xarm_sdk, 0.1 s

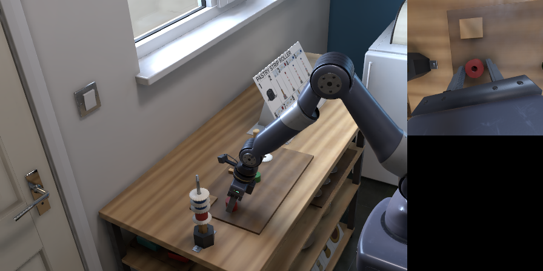R 578 122 34, 33 8 -94, 25 -97 0, 51. Base. Camera -26 1044 984, 51 -68 -53, -83 -55 -9
arm.set_servo_cartesian([577.7, 122.3, 34.0, 179.8, -20.0, 14.7])
arm.set_gripper_position(393)
base.move(0.0, 0.0, 0.0)

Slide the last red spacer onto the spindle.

arm.set_servo_cartesian([577.7, 122.3, 34.3, 179.8, -20.0, 14.7])
arm.set_gripper_position(90)
base.move(0.0, 0.2, 0.0)
